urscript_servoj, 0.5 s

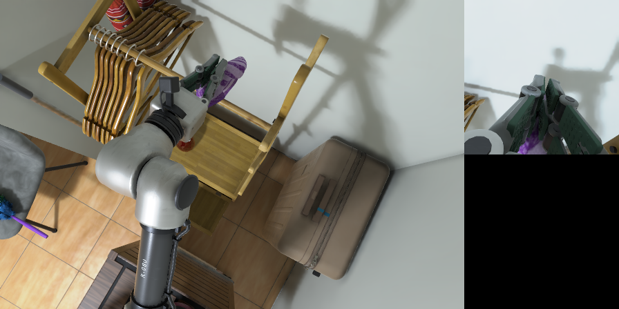R joints -18 13 50 156 -54 24, 911 109 1539, 92 -5 -39, -6 -100 -1, 5. Camera 704 -40 2202, 13 7 -99, 49 -87 1
servoj([-0.3113, 0.2282, 0.8660, 2.7172, -0.9447, 0.4146])
rq_move(243)

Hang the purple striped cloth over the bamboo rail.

servoj([-0.3384, 0.0940, 1.1441, 2.7116, -0.9413, 0.4795])
rq_move(244)
